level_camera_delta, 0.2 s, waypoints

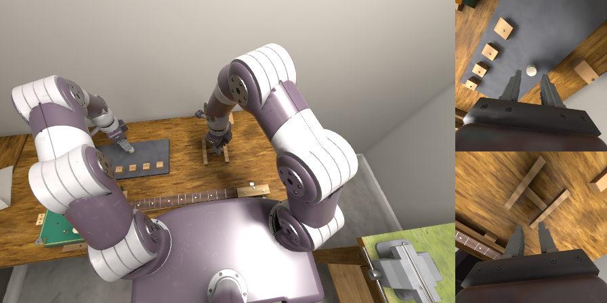R -30 677 388, 0 100 0, 49 0 87, 31. L -425 712 421, 0 100 -1, -61 1 80, 40. Base. Camera 785, 0 88 48, 100 0 0

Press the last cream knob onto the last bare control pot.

R500500500500500500500 L500504501501500500500 B500500500
